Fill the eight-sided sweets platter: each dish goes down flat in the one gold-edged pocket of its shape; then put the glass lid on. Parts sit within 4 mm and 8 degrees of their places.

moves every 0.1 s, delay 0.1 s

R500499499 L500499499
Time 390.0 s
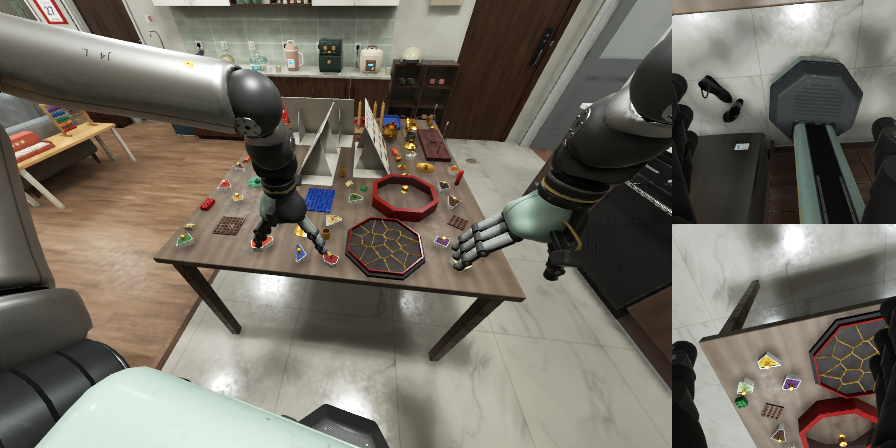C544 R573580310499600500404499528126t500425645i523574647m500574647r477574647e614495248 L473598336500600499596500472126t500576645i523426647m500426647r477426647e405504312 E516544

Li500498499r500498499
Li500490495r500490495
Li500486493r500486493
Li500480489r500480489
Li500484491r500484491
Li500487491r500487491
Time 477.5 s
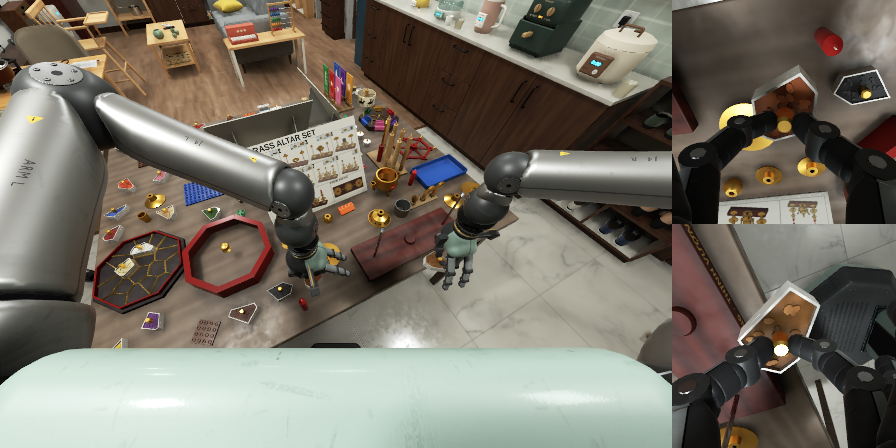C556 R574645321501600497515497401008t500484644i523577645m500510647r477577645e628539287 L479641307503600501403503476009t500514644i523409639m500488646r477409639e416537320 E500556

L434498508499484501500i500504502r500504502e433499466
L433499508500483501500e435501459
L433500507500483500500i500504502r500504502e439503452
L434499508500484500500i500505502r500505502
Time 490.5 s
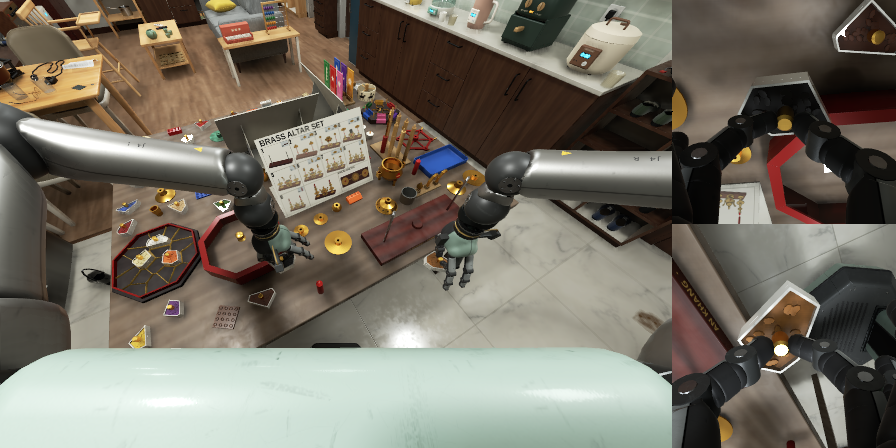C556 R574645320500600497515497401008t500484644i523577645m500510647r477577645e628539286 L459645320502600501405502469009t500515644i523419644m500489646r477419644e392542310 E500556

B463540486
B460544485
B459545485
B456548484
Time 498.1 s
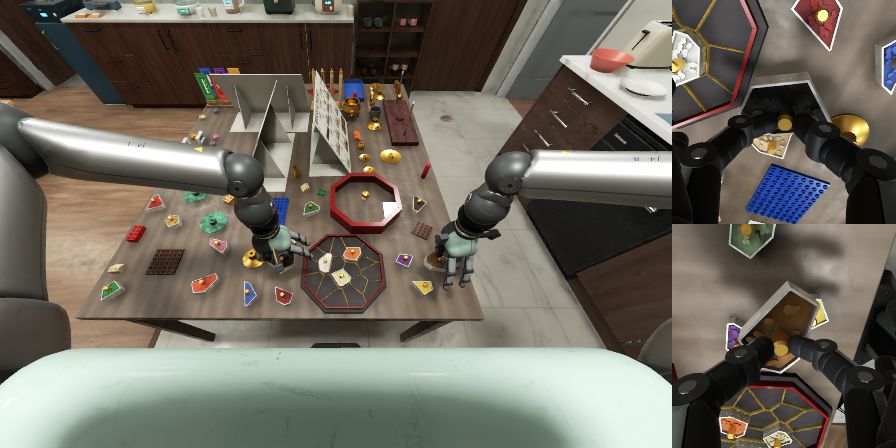C556 R575644320501600497515497401008t500484644i523577645m500510647r477577645e629539286 L460645320502600501405502469009t500515644i523419644m500489646r477419644e393542310 E500556

hold
hold
hold
hold
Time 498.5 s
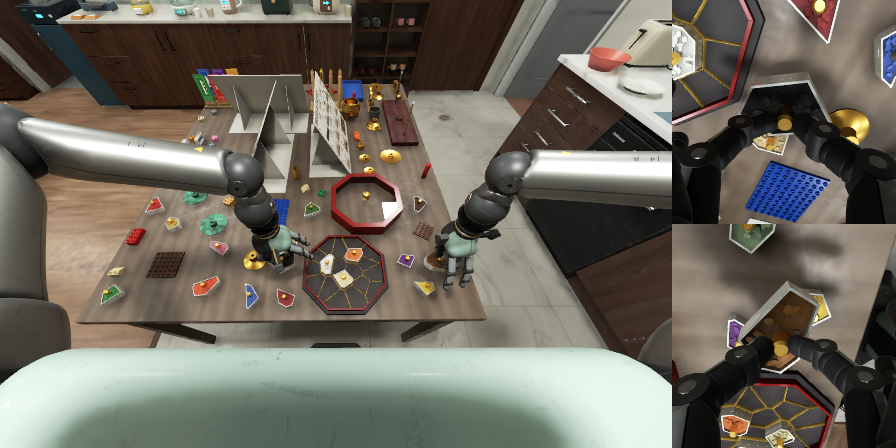C556 R574645320501600497515497401008t500484644i523577645m500510647r477577645e628539286 L460645320502600501405502469009t500515644i523419644m500489646r477419644e393542310 E500556

hold
L510500505500503500500
L524500512500507500500
L540500520500511500500
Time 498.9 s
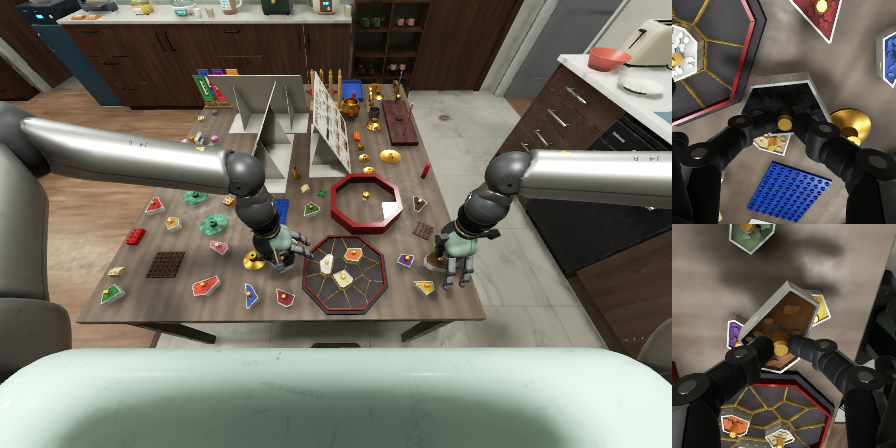C556 R574645321501600497515497401008t500484644i523577645m500510647r477577645e628539286 L462645321502600501404502471009t500515644i523419644m500489646r477419644e395542311 E500556

L551500525500513500500
L555500527500515500500e556500521
L555501527500515499500e558500516
L554500527500515499500e556500512
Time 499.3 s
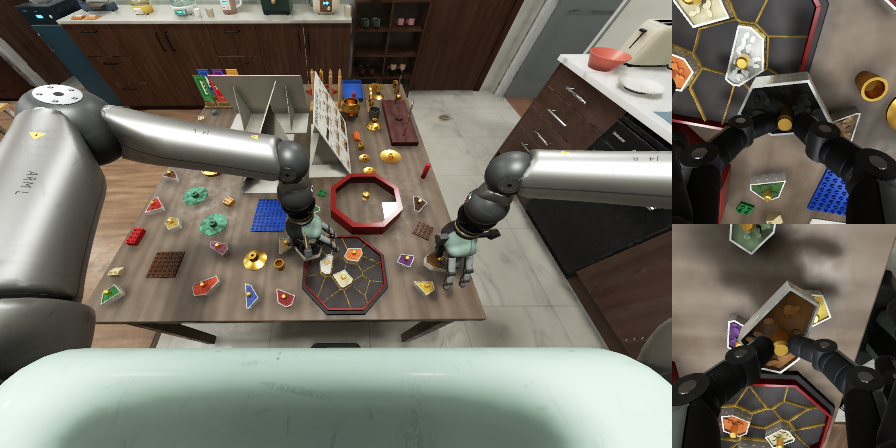C556 R574645321501600497515497401008t500484644i523577645m500510647r477577645e628539286 L481646331501600500401501490009t500515644i523419644m500489646r477419644e415543320 E500556

L554501527501515499500e558502508
L553503527501515499500e559504504
L549507525500514499500e559507499
L533515517500509500500e544512498
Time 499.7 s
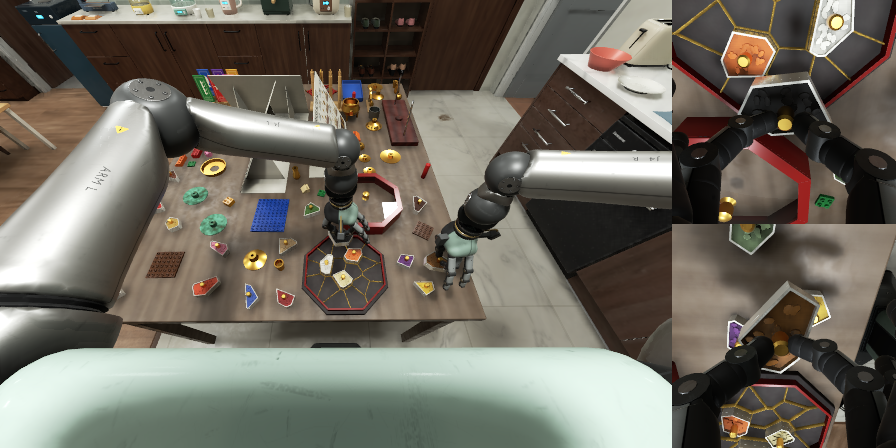C556 R574645320501600497515497401008t500484644i523577645m500510647r477577645e628539286 L505648344502600499401502513009t500515644i523419644m500489646r477419644e440544324 E500556

L515521508501504500500
L502514502
L498504500
L498500499501500499500
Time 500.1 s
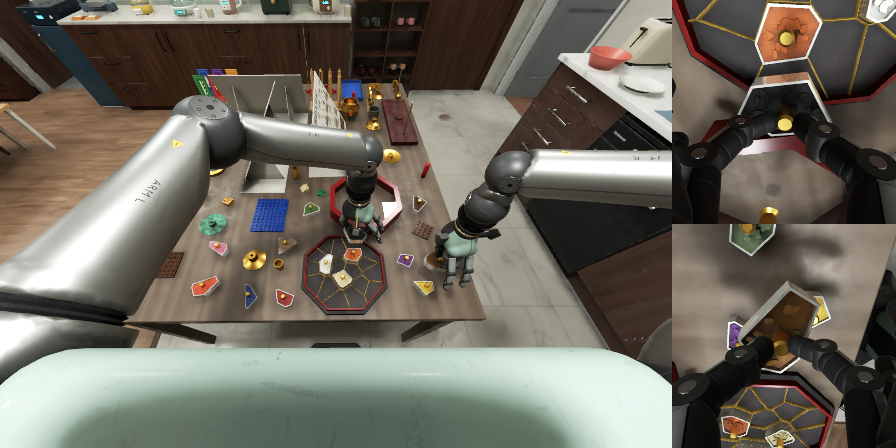C556 R574644320501600497515497401008t500484644i523577645m500510647r477577645e627538286 L515654348502600499402502522009t500515644i523419644m500489646r477419644e452548323 E500556

hold
hold
hold
hold
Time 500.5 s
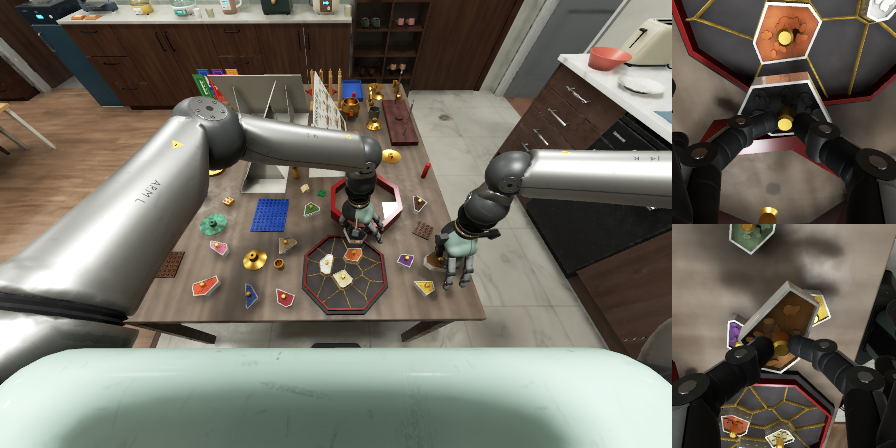C556 R574644320501600497515497401008t500484644i523577645m500510647r477577645e628538286 L515654349502600500402503522009t500515644i523419644m500489646r477419644e452548323 E500556

Rm500482491 L498498499
L497497499
hold
hold
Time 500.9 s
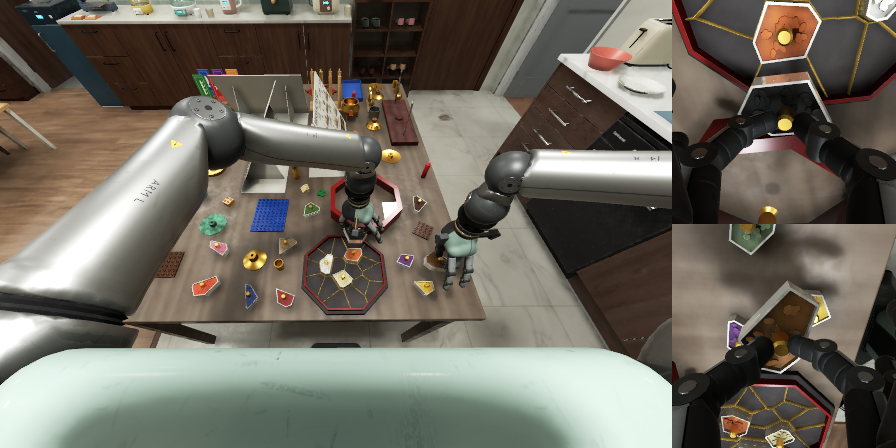C556 R574644320501600497515497401008t500484644i523577645m500510647r477577645e628538286 L515654349503600500402503522009t500515644i523419644m500489646r477419644e451548323 E500556

hold
L498506499499499499500
L498513499
L498520499499499499500
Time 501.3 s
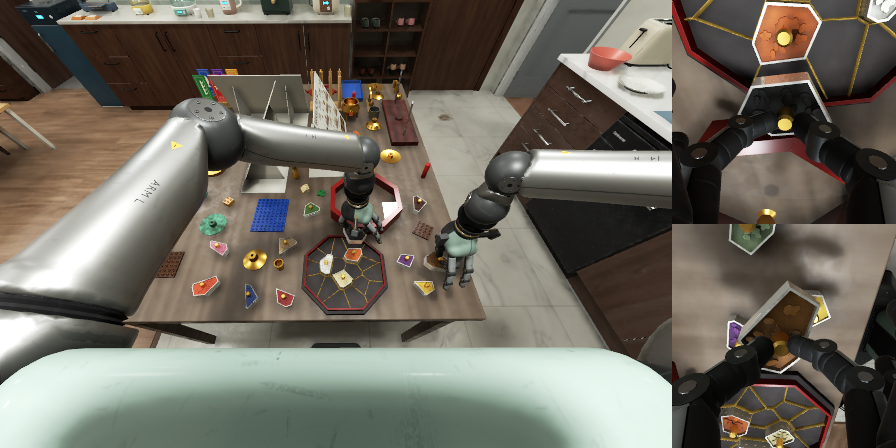C556 R574644320501600497515497401008t500484644i523577645m500510646r477577645e628538286 L514657349503600499402504521009t500515644i523419644m500489646r477419644e451550323 E500556

L498522499
L498518499
L499511499
L499507499
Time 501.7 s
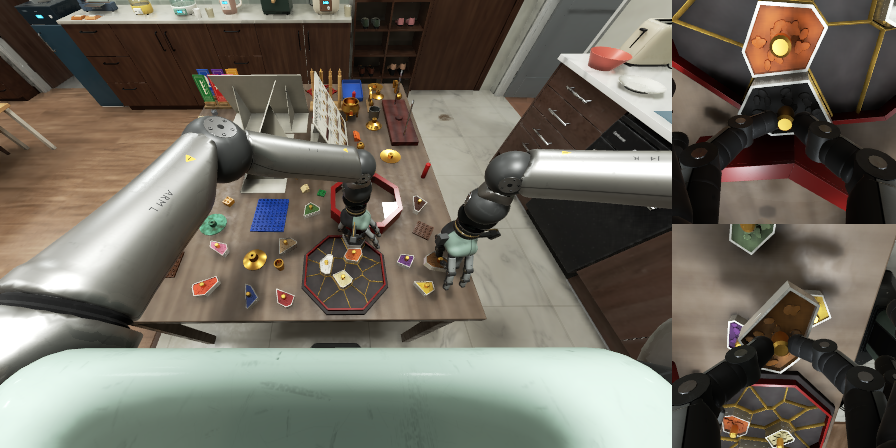C556 R574644320501600497515497401008t500484644i523577645m500510646r477577645e628538286 L514664349504600498402504520009t500515644i523419644m500489646r477419644e452555323 E500556

L499504499
L499501499
hold
hold
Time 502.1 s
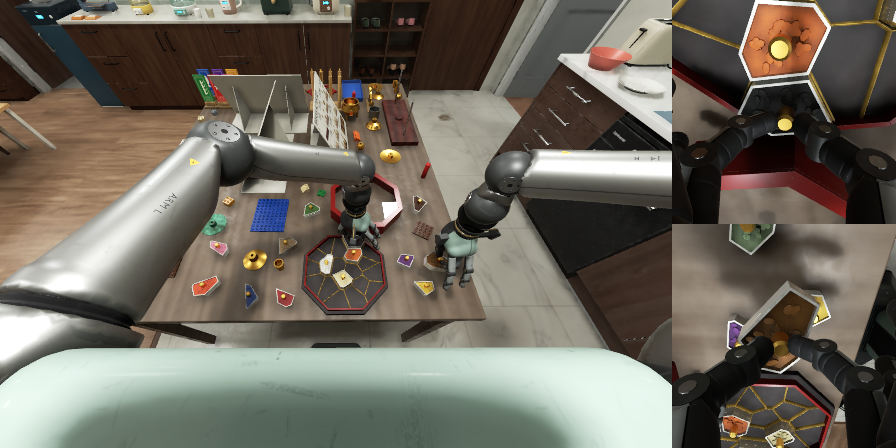C556 R574644320501600497515497401008t500484644i523577645m500510646r477577645e628538286 L514666349504600498402504520009t500515644i523419644m500489646r477419644e453557322 E500556

L499500499t500491496i500501500m500512495r500501500
L499501499t500497499m500504499
Lt500501500i500499500m500499500r500499500
Li500499500r500499500
Lt500501500m500499500
R498499499500499500500 L499498498t500501500
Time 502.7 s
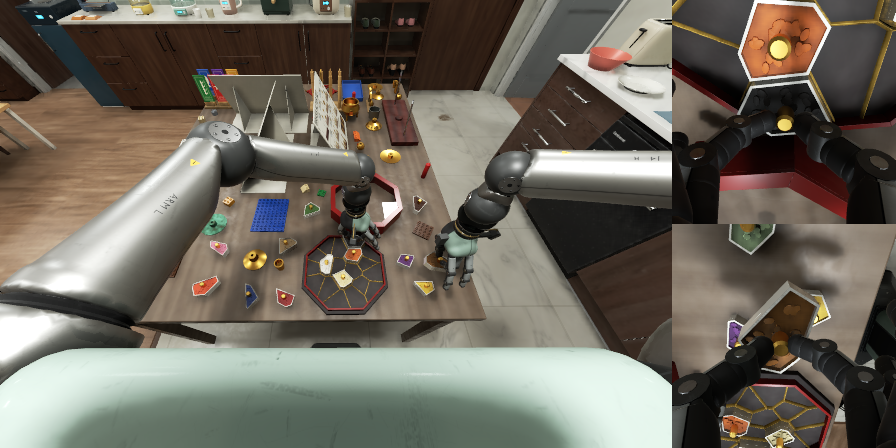C556 R574644321501600497515497401008t500484644i523577645m500510646r477577645e628539286 L514667349504600498402504520011t500516644i523419644m500487646r477419644e453557323 E500556

R492499496500491500500 L499488498t500503500m500497500
R483499493500481500500 L497476498t500508500i500493496m500492500r500493496
R473499491500469500500 L486467492500505500500t500511500i500488493m500489500r500488493e482474502
R466499489500460500500 L472465484500512500500i500487492m500490500r500487492
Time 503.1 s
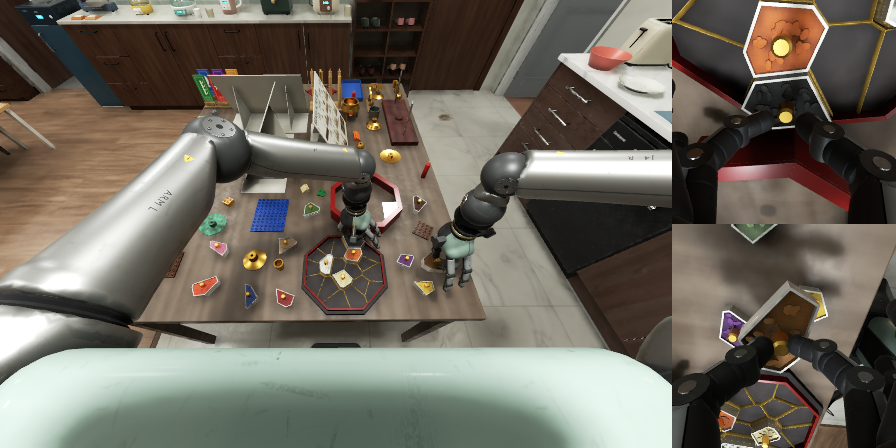C556 R571645319501600497529497404008t500484644i523577645m500510646r477577645e626538288 L514662348504600498402504520017t500519645i523418644m500484646r477418644e451554323 E500556

R463499488500457500500e475495527 L456477476500518500500t500506500i500489492r500489492
R463500487500456500500e470495528 L446491470500523500500i500492494r500492494
R463500487500457500500e469496527 L442499467500525500500i500492493r500492493
R464500487500456501500e467498525 L441500466500525501500i500493494r500493494
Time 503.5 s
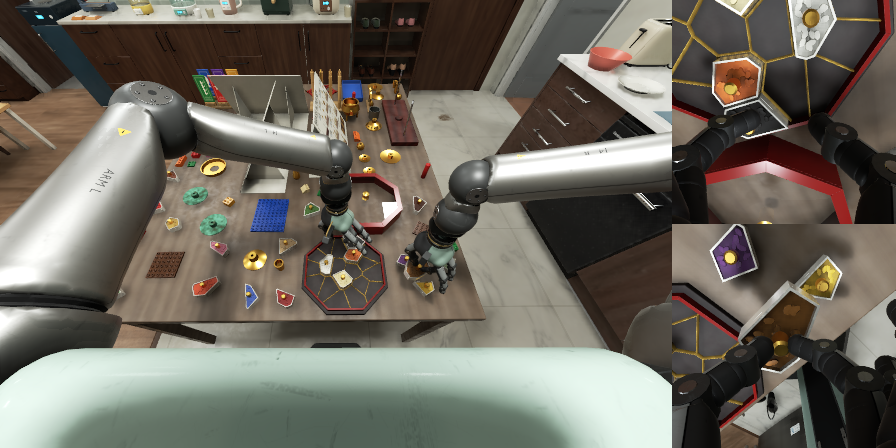C556 R556645315502600498579497439008t500484644i523577645m500510646r477577645e615536300 L497653339504600498410504544035t500527645i523404635m500475646r477404635e433543324 E500556

R464500488500456501500e466498524 L442500466500525501500
R465501488500456501500e465499522 L442500466500525500500
R464500488500456500500e461499522 L442500467500525500500
R464500487500456500500e460499520 L441500467500525501500e445502475
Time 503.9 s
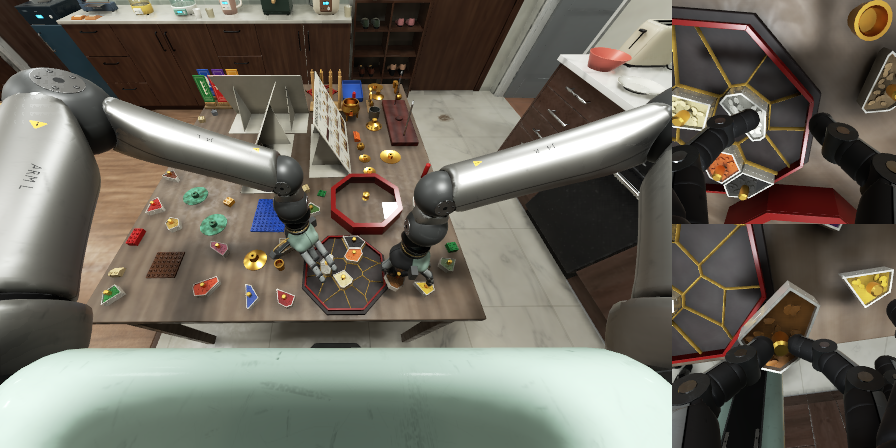C556 R541646310502600500600498501008t500484644i523577645m500510646r477577645e601535311 L472653325503600497433504574036t500528645i523398630m500474646r477398630e410538318 E500556

R464500487500457501500e460499517 L442499467500525500500e440515466
R465501488500457501500 L442501466500525500500e435522457
R465501488500457500500 L443503467500525501500e441520452
R467503488500459500500 L448507469500523501500e451519451
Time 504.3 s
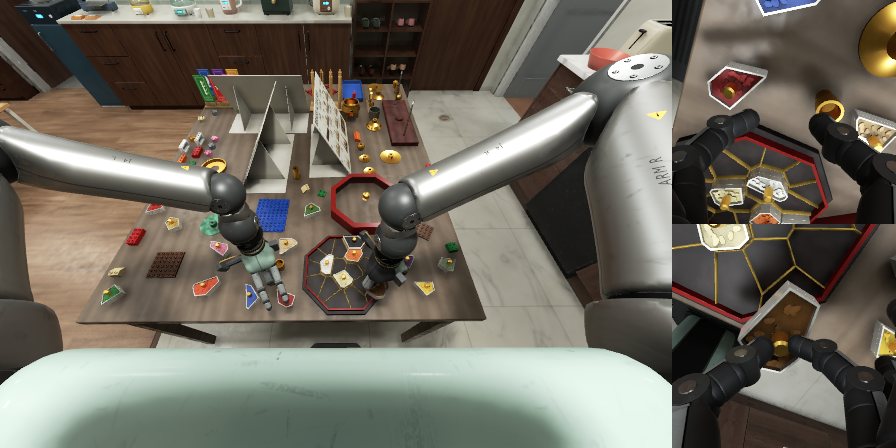C556 R525647305502600501578498563008t500484644i523577645m500510646r477577645e584535318 L447653311502600497465503594036t500528645i523398629m500474646r477398629e384542303 E500556

R475510491500469500500 L465517479500516501500e469520465
R486517495500481501500 L485525490500507501500
R496513498500491501500 L497517499500502501500
R501505499 L502505501
